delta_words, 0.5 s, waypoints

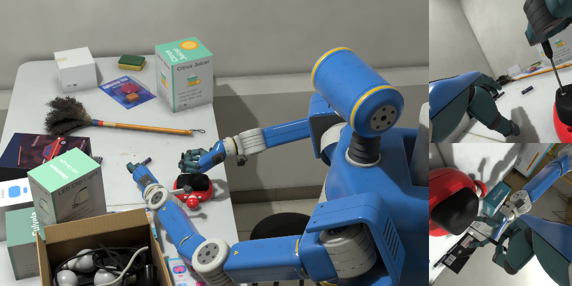R -100 1229 1543, -91 16 38, -38 2 -92, 0, tips 16 37 106, 19 54 108, 7 45 63. L -210 1313 1537, -14 76 64, 60 58 -55, 85, tips 15 3 124, 21 -97 125, 4 -97 125. Base. Camera 1363, 0 60 80, 100 0 0

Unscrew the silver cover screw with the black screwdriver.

R down 2 ccw 22 open 1t503514492i503486490m500500500 L left 1 tipaway 0 open 1t500500500i500499500m500499500 B500500500
